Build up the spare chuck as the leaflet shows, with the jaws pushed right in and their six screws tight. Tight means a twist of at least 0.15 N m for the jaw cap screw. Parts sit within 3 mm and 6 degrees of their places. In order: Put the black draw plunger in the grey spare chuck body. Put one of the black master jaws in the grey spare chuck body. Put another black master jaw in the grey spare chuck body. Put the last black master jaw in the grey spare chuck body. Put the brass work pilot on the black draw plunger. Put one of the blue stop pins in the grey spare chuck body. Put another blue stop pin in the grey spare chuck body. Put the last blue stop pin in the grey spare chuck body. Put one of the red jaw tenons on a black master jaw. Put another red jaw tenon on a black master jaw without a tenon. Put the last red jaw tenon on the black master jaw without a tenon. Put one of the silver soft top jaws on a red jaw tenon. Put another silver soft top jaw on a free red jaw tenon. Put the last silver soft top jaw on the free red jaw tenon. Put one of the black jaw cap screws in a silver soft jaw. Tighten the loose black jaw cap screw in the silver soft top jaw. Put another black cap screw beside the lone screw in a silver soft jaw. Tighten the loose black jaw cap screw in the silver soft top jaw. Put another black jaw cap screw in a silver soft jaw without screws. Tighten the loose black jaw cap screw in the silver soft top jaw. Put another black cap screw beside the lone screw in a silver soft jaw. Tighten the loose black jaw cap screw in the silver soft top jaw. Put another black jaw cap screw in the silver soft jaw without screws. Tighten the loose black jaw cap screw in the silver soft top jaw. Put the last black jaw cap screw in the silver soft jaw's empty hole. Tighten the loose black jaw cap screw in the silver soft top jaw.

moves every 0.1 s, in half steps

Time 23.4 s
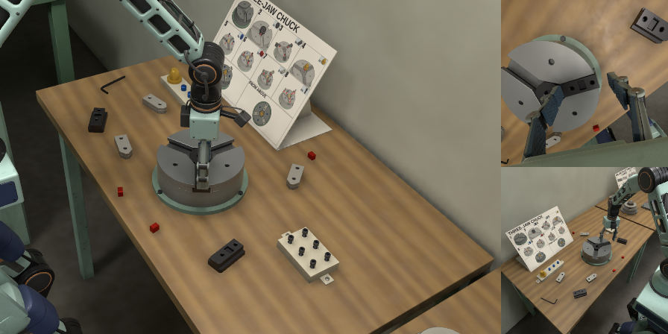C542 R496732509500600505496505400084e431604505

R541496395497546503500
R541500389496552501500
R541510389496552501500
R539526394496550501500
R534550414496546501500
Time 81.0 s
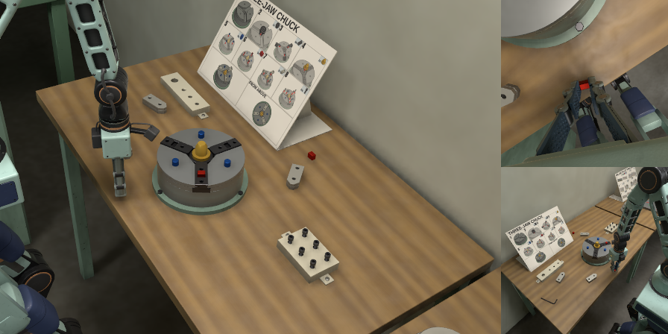C542 R446755515500600500520500402017e423600511

hold
hold
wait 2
R501476502500506500500
R503450503500512500500
R508424506500520500500
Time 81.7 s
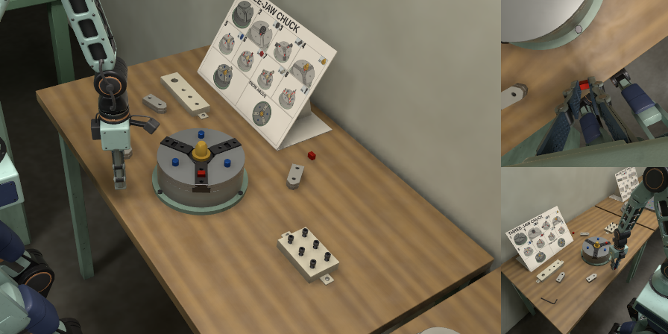C542 R446747516500600500513500401017e417597510

R518408514500530500500
R537406529498538501500
R554420545498542501500
R575450560498544501500
R585478567500542500500
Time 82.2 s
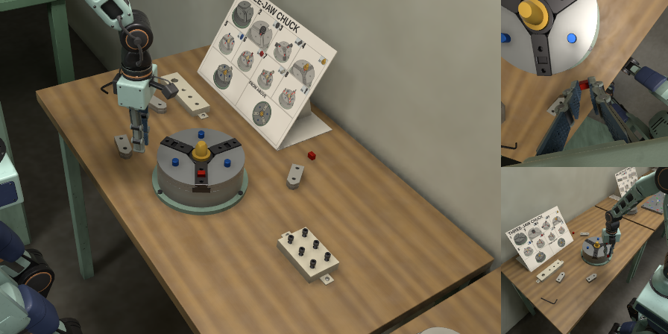C542 R460728527500600500477500403017e403591510

R586498569500538500500
R578508563501534498500
R554518545501524498500
R535522528501514498500
R516514514
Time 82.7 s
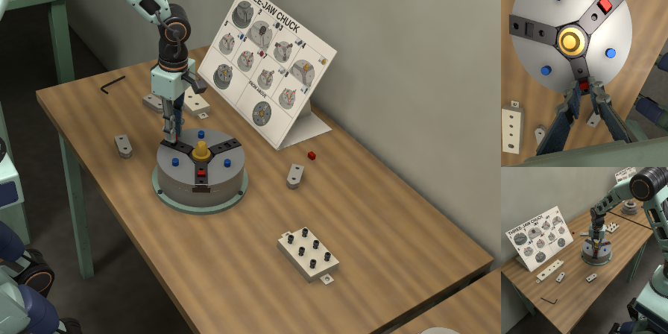C542 R476731540500600499455499411017e414600523

R505504505
hold
hold
R500502500
R499504498
